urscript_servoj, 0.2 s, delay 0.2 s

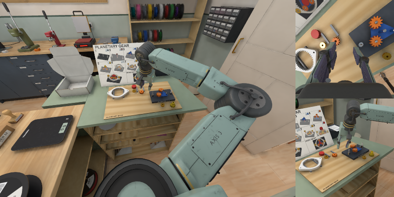R joints 74 105 -76 111 -85 86 -97, 724 -134 103, 31 -6 -95, -66 -74 -17, 43. Torso joints 618. Camera 235 -21 491, 69 -18 -70, -25 -97 0
servoj([1.2914, 1.8317, -1.3222, 1.9404, -1.4904, 1.4972, -1.6942])
rq_move(164)
set_torso([0.618])

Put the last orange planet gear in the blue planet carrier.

servoj([1.2686, 1.8432, -1.3279, 2.0166, -1.5845, 1.4278, -1.3357])
